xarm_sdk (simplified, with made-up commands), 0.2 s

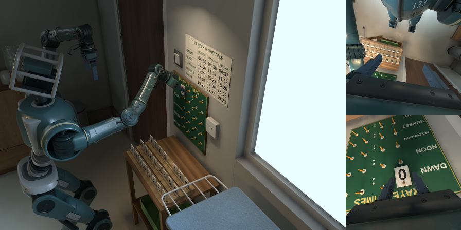R 734 -61 1099, 71 -2 -70, 4 100 1, 48. L 285 47 1265, 0 0 -100, 0 100 0, 110. Camera -59 -1370 1930, 41 73 -55, 86 -50 -2
right.set_servo_cartesian([734.5, -61.2, 1098.7, 179.6, 45.2, 177.6])
right.set_gripper_position(370)
left.set_servo_cartesian([285.0, 47.0, 1265.3, -179.9, 0.0, -180.0])
left.set_gripper_position(850)

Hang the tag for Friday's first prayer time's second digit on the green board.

right.set_servo_cartesian([706.4, -71.8, 1083.7, 179.5, 45.3, 177.5])
left.set_servo_cartesian([284.5, 46.4, 1265.4, -179.9, 0.0, -180.0])
